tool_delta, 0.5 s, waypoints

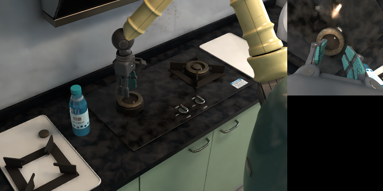R -66 932 1222, 4 100 -2, -43 0 -90, 58. Base. Camera 1040, 0 62 78, 100 0 0

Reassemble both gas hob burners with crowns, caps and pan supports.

R505686423496519525500 B500500500
